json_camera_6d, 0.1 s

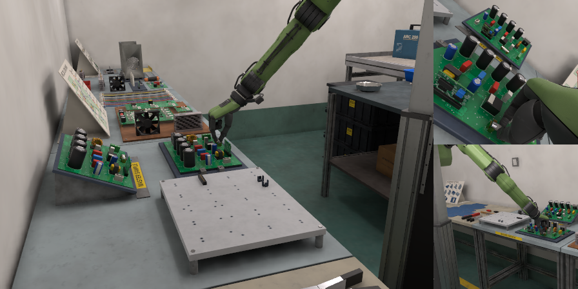R 5 -23 1332, -11 92 36, -96 0 -28, 0, tips 15 39 124, 17 55 125, 7 45 63, -11 43 56. Base. Camera 414, -2 -94 -33
{"arm": {"position": [0.005, -0.023, 1.332], "rotation": [0.261, 0.381, -0.887, -0.959, -0.002, -0.283], "gripper": 0.000, "thumb": [0.015, 0.039, 0.124], "index": [0.017, 0.055, 0.125], "middle": [0.007, 0.045, 0.063], "ring": [-0.011, 0.043, 0.056]}, "base": [0.000, 0.000, 0.000]}

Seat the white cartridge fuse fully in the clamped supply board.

{"arm": {"position": [0.005, -0.023, 1.331], "rotation": [0.261, 0.381, -0.887, -0.959, -0.002, -0.283], "gripper": 0.000, "thumb": [0.016, 0.051, 0.120], "index": [0.018, 0.047, 0.122], "middle": [0.007, 0.045, 0.063], "ring": [-0.011, 0.043, 0.056]}, "base": [0.000, 0.000, -0.001]}
